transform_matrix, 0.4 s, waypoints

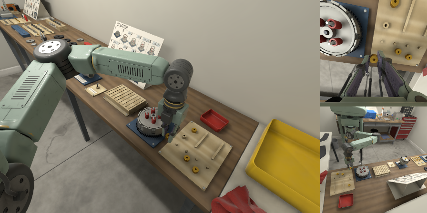R 664 -11 95, 1 0 -100, 30 -95 0, 19. Base. Camera 378 -246 547, 52 54 -66, 76 -64 8
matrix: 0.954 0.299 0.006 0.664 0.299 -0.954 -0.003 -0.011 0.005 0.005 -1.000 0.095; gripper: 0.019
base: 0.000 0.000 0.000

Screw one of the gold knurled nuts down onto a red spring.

matrix: 0.537 0.844 0.008 0.695 0.844 -0.537 0.000 0.088 0.004 0.007 -1.000 0.139; gripper: 0.013
